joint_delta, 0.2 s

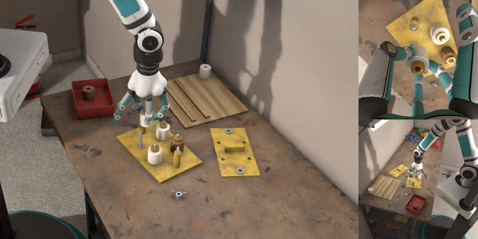R joints -14 24 126 0 30 56, 467 101 120, 1 0 -100, 74 -67 0, 32, tips 0 -23 146, 89 -29 145, 14 19 146, -15 20 147, -90 -29 145. Torso joints 749. Base. Camera 583 -946 948, -2 78 -62, 100 7 7

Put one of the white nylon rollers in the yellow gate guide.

R517484525496494487485t500521488i500500500m489485490r511483490l500500500 B500500500
